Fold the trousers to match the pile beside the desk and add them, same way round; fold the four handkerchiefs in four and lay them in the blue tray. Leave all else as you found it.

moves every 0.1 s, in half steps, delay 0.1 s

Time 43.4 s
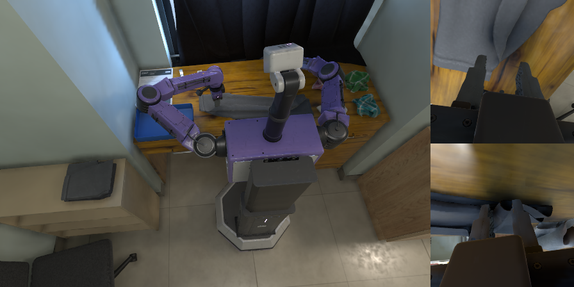C562 R602791482533582453582500558017e622709443 L493771459499600509525509404040e429694406

hold
R500498500500500500491
R500498500500500500491
R500500500500500500495
hold
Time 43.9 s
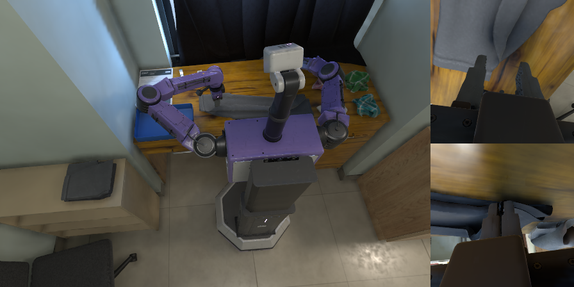C562 R602791482533582453582500558006e622709443 L493771459499600509525509404040e429694406

hold
hold
hold
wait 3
R507480492510498508500
R513460485520496515500
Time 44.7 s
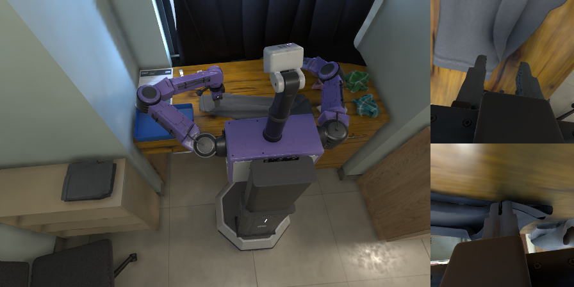C562 R602791482533582454581500558002e623708443 L493771459499600509525509404040e429694406

R518442478528494522500e607436456
R521440473532494523500e616448444
R525448470532492525500
R530458468532492525500
R532466462531490527500
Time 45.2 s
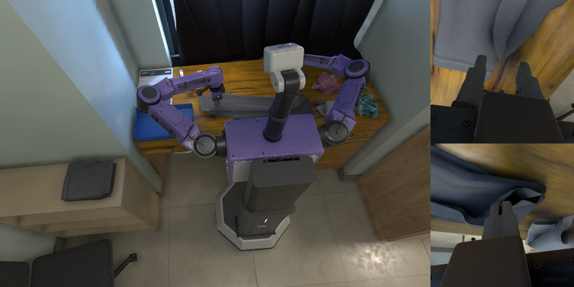C562 R606780477521594474579500562002e643698434 L494771459499600509525509404040e429694406

R534466461531490527500
R532466460533490528500
R532468460531490527500
R533476458529490527500
R532484456529490528500
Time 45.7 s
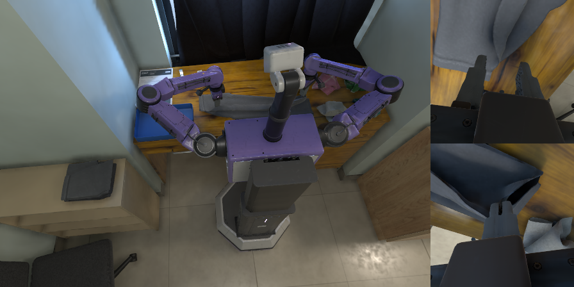C562 R613773469502600498574500567002e666700413 L494771459499600509525509404040e429694406

R532490454527490528500
R530492453527490528500
R530492453527490526500
R530492455525492525500
R521494469517494518500
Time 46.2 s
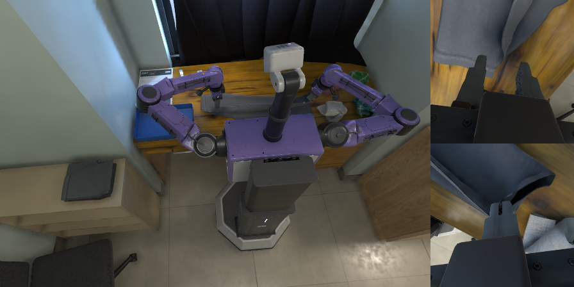C562 R621771459479596520568500573002e680719379 L494771459499600509525509404040e429694406

hold
hold
hold
hold
hold
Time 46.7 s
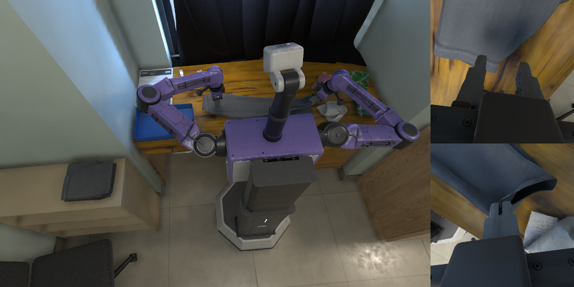C562 R622770457474594523567500574002e680723373 L493771459499600509525509404040e429694406

hold
hold
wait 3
R501504498502500501500
R505522491507498504500
R509544484511498510500
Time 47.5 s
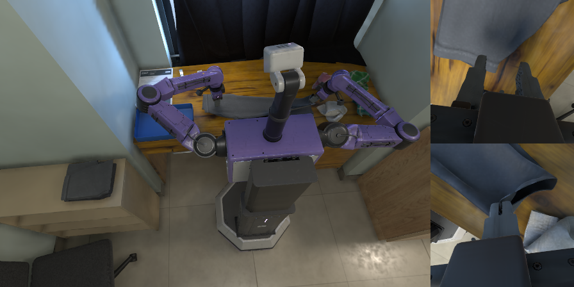C562 R622770457474594523567500574002e680723373 L494771459499600509525509404040e429694406

R513560481514498515500
R513564479516498516500
R513558481515498513500
R511552485511498512500
R510546489510496509500
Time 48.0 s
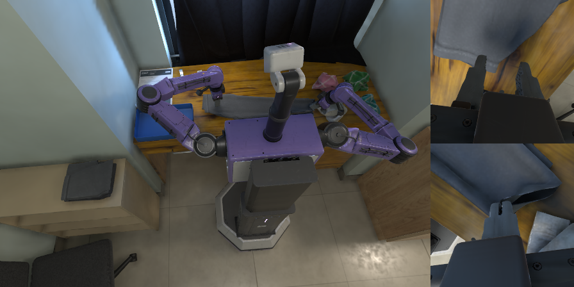C562 R624783453465588532566499575002e677732357 L494771459499600509525509404040e429694406

R510544489508496509500
R507530492
R506516496
hold
hold
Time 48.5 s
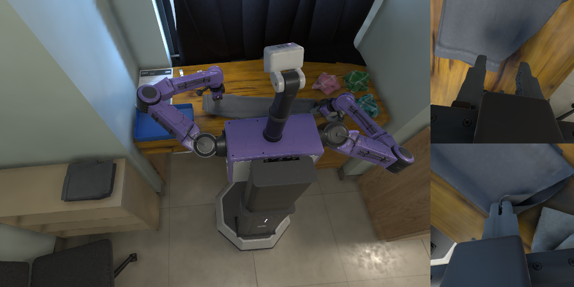C562 R626789451460585535565500576002e675735353 L494771459499600509525509404040e429694406

hold
L489528526494508500500e505522516
L479558552490516499500
L468582572485522499500
L467584573488522498500
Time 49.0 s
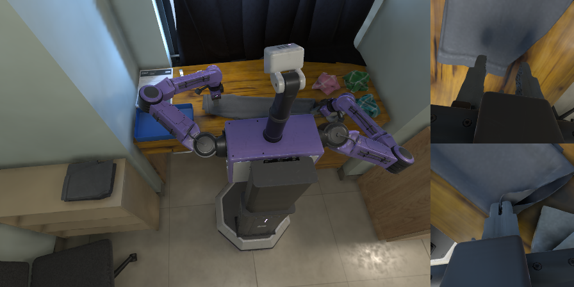C562 R626789451460585535565499576002e675735353 L491776464499600505520505402040e430696408

L476570553492516499500
L489554528
L497542508
L499534502e504518508
L500524500e497518501
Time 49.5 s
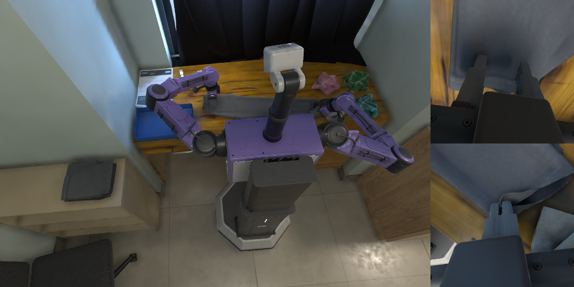C562 R626790451460585535565500576002e675735353 L488789472500600499511499401040e435703415

Le499512502
hold
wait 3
L500502500
L500504500
hold
